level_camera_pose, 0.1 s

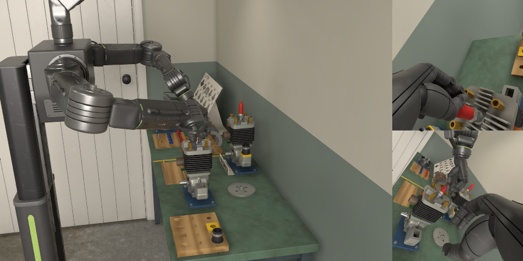R -7 466 1182, 6 95 31, 20 -31 93, 30, tips 13 18 104, 20 61 105, 5 61 105, -8 33 56, -18 33 50. L -3 504 1409, -2 100 1, -91 -2 42, 0, tips 20 -43 99, 21 -47 106, 5 -45 102, -8 -36 47, -18 -35 43. Base. Camera 776, -1 34 94, 100 2 0
R498616546506595531520469593030t500500500i500500500m500500500r500500500l500500500 L499626602498600501409498542000t500500500i500500500m500500500r500500500l500500500 B500500500

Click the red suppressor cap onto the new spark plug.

R498616546506595530520469593030t499500500r500500499 L499628604497600501409497541000t499476484i493524488m499517492r500501501l500501501
